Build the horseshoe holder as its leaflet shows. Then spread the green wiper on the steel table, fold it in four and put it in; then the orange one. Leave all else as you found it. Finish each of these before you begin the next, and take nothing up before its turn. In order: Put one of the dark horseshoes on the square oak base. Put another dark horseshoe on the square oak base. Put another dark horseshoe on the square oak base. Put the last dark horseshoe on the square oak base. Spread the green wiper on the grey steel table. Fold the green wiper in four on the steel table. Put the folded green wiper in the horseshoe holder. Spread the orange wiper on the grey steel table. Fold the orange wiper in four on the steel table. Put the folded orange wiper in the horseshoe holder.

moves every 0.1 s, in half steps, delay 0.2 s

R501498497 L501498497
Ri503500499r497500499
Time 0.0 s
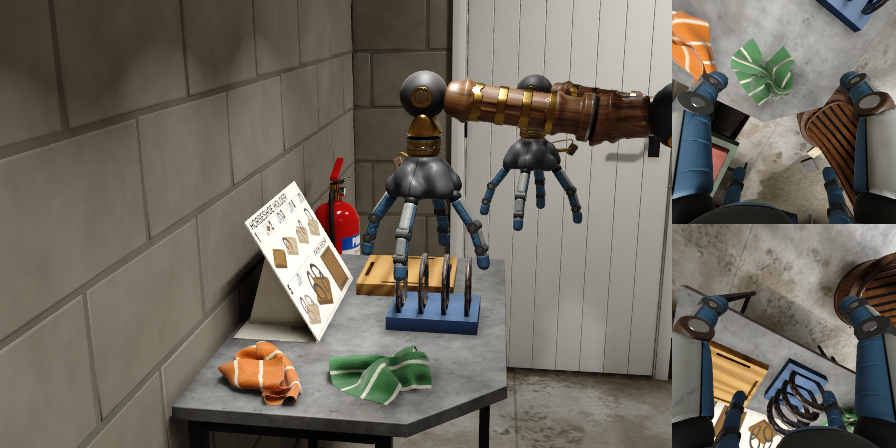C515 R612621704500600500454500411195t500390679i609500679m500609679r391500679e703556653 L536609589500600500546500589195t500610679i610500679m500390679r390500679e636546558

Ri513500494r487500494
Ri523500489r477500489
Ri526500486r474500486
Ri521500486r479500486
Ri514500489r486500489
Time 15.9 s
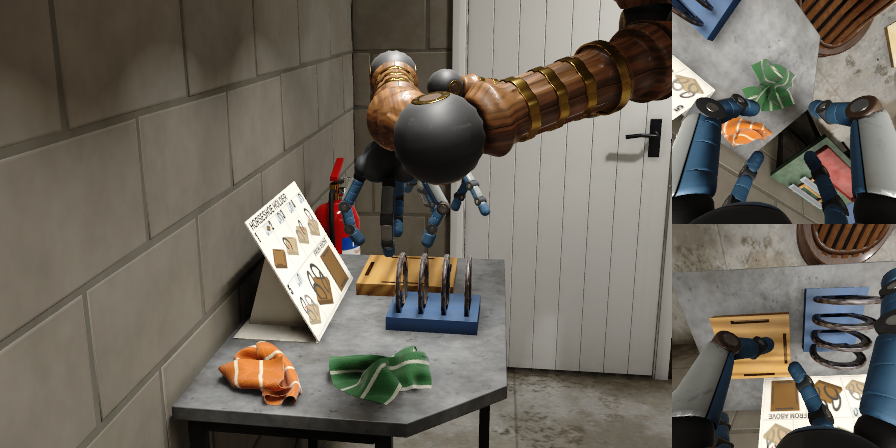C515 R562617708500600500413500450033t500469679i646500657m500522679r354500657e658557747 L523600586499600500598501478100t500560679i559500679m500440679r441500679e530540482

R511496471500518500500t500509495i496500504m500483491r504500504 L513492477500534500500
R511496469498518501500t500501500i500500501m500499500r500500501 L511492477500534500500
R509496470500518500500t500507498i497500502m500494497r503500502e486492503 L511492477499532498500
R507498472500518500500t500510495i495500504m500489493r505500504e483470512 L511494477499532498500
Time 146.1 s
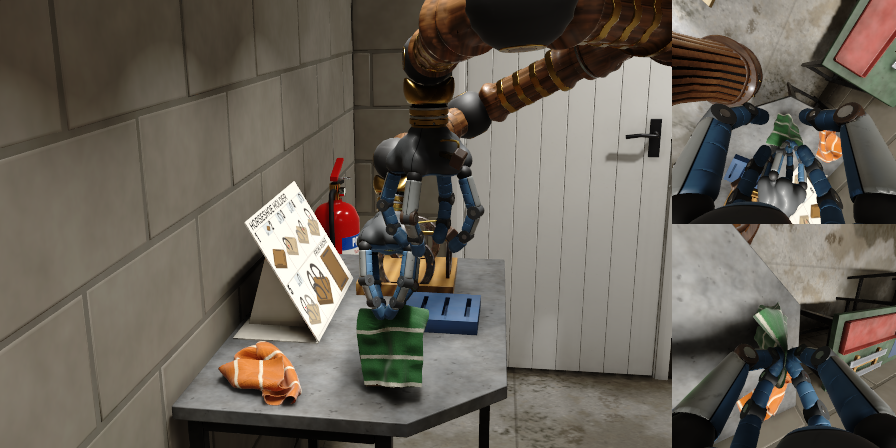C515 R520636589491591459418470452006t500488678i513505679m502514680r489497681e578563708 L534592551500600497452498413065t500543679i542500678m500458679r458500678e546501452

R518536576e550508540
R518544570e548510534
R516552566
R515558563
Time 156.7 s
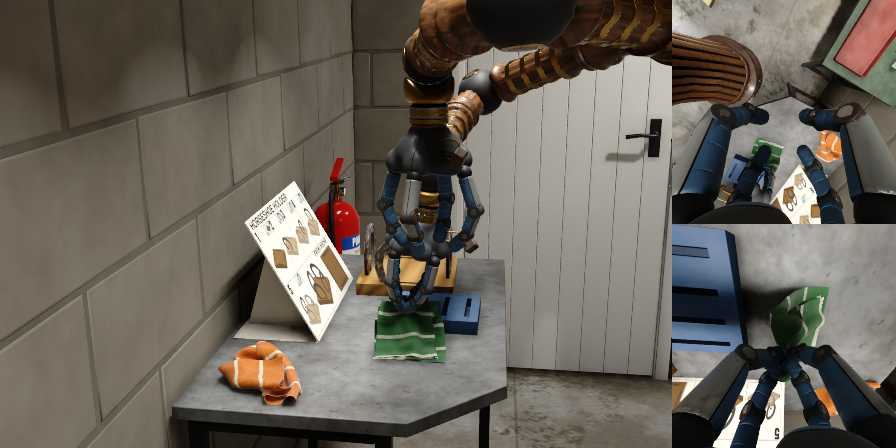C515 R532646636484599502421488440005t500487679i514503678m502512679r486501680e587551724 L534591551500600497452498413065t500543679i542500678m500458679r458500678e547501452

R504408549497500480500e512438530
R507424570497502486500e532446538
R508444586499502492500e549456545
R510468598499502496500e562468546
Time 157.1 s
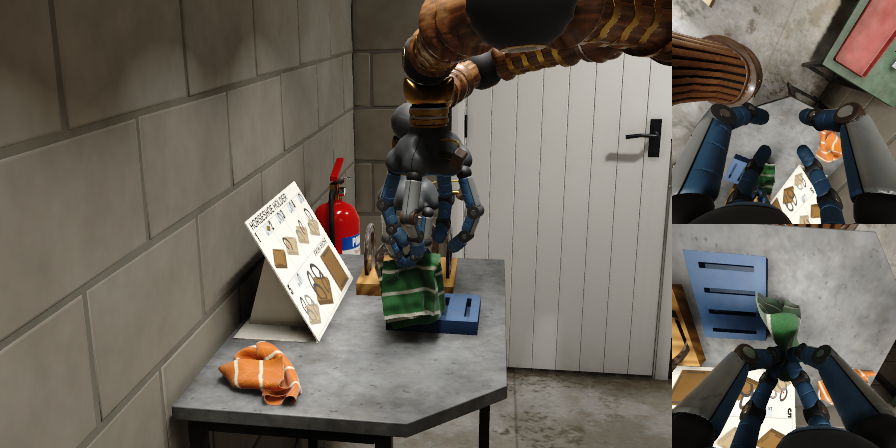C515 R533626645497600500420498441005t500488679i513503678m502512679r487501680e588537731 L534591551500600497452498413065t500543679i542500678m500458679r458500678e546501452

R510486604499504498500e568478544
R509496607t500513492i482497489m498481488r523499486e565486537
R508498603t500509496i488497494m498488493r517499491e564486533
R508500603500502500500t500508495i489497494m498489493r516499491e563486529
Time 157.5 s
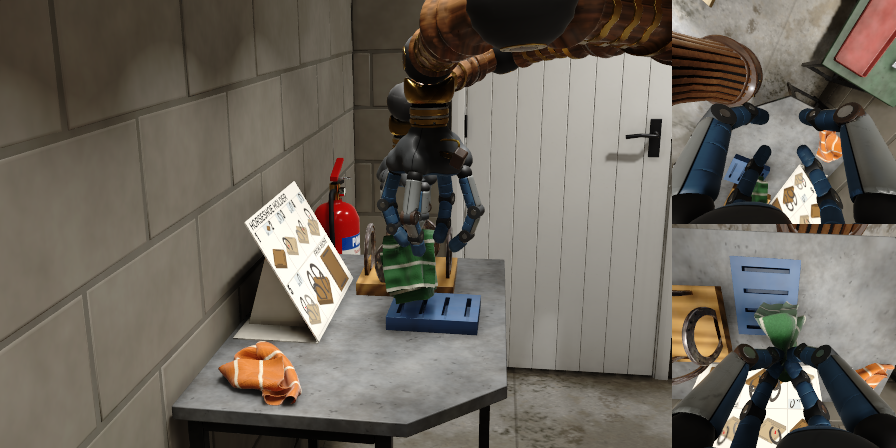C515 R535620667499600500418499442005t500488679i513503678m502512679r487501680e602529742 L535591552500600497452498413065t500543679i542500678m500458679r458500678e547501452

R508500605502504499500t500510495i487497493m498486492r518499490e560484526
R508498605t500508495i488497494m498488493r516499491
R508498599502502499500t500508496i490497494m498489494r515499492
R508498580i489497493m498488493r516499491
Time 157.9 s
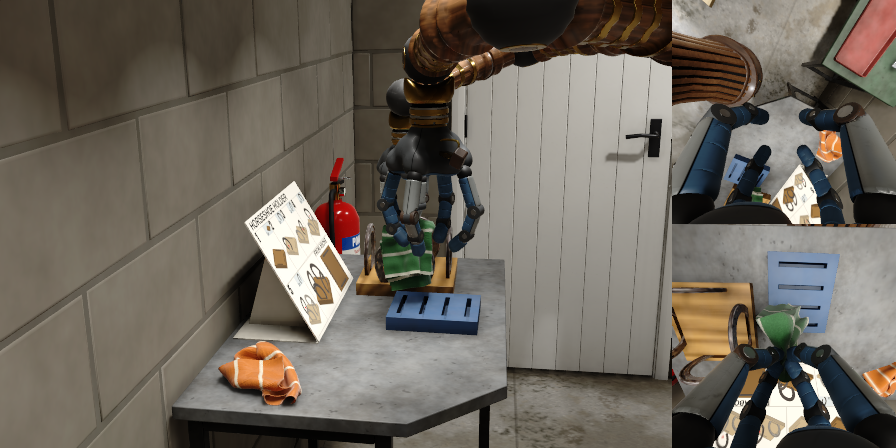C515 R537620690500600500417500444005t500487679i514503679m502512679r486501681e618525749 L534591552500600497452498413065t500543679i542500678m500458679r458500678e547501452

R507498557t500510494i486497492m498486491r518499489e523494507
R503498528t500509495i488497494m498488493r516499491e510496503
Rt500508496i490497495m498489494r515499492e496498499
hold
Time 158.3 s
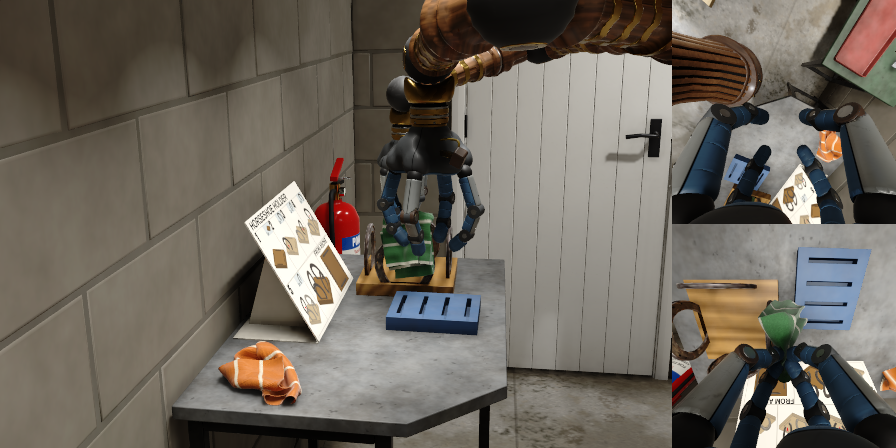C515 R538620707500600500417500444005t500487679i514503678m502512679r487501680e628524752 L535591552500600497452498413065t500543679i542500678m500458679r458500678e546501452

R501498497
hold
hold
hold
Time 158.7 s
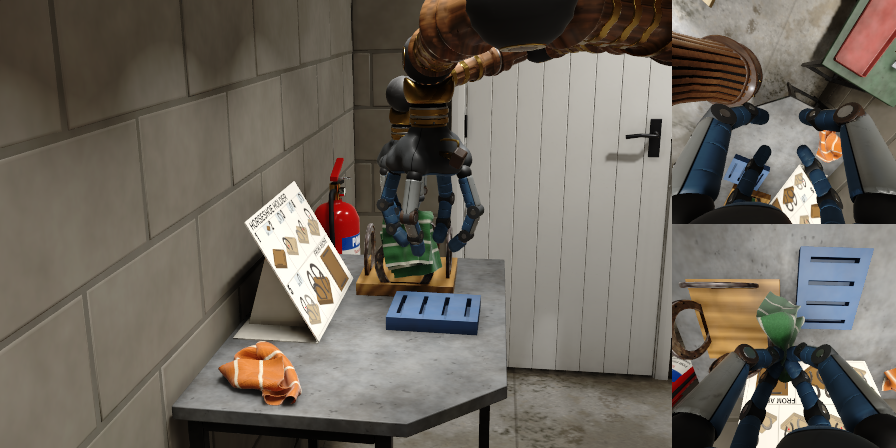C515 R538620707500600500417500444005t500487679i514503679m502512679r486501681e628523752 L534591552500600497452498413065t500543679i542500678m500458679r458500678e546501452

R503498497
hold
R501498497
R501498497
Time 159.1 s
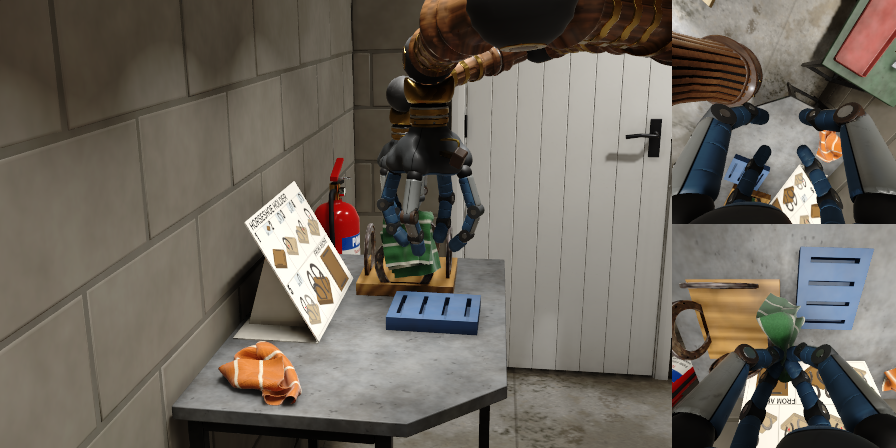C515 R538620707500600500417500444005t500487679i514503679m502512679r486501681e628523752 L534591552500600497452498413065t500543679i542500678m500458679r458500678e546501452

hold
hold
hold
hold
